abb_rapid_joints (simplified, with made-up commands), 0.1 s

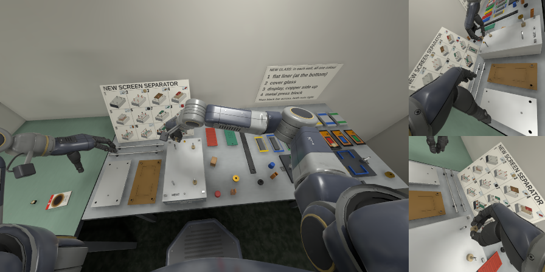R joints 15 77 -86 92 55 -65 38, 485 79 140, 0 -1 -100, 74 67 0, 9, tips 15 34 124, 24 57 126, 6 58 125, -10 43 56, -22 41 51. L joints 88 58 -61 102 88 -95 -44, 391 360 173, 0 0 -100, -64 77 0, 96, tips 15 12 123, 21 -106 124, 4 -106 125, -13 -107 122, -28 -104 102. Torso joints 567. Base. Head -6 52. Camera 108 -6 622, 62 -6 -78, -10 -99 0
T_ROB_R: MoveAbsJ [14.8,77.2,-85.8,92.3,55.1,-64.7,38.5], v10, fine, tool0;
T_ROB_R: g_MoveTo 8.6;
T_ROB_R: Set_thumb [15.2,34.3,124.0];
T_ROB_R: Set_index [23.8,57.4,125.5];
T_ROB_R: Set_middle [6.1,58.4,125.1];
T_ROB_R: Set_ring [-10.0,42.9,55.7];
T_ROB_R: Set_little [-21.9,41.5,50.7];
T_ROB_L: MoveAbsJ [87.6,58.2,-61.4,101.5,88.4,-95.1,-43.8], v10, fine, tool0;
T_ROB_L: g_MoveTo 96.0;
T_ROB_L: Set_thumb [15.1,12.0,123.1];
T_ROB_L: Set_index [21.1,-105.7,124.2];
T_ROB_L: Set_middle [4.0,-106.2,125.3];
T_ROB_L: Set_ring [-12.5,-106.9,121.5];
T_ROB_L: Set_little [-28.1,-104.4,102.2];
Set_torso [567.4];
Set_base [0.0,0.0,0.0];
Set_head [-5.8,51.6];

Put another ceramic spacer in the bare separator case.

T_ROB_R: MoveAbsJ [12.7,76.7,-85.8,92.4,54.6,-64.7,38.6], v150, fine, tool0;
T_ROB_R: g_MoveTo 0.0;
T_ROB_R: Set_thumb [17.0,46.3,120.1];
T_ROB_R: Set_index [22.1,49.8,122.7];
T_ROB_R: Set_middle [6.0,53.5,123.1];
T_ROB_R: Set_ring [-10.2,43.2,55.6];
T_ROB_R: Set_little [-21.5,41.5,50.7];
T_ROB_L: MoveAbsJ [87.6,58.2,-61.4,101.6,88.4,-95.0,-43.8], v10, fine, tool0;
Set_base [-0.2,0.0,0.0];
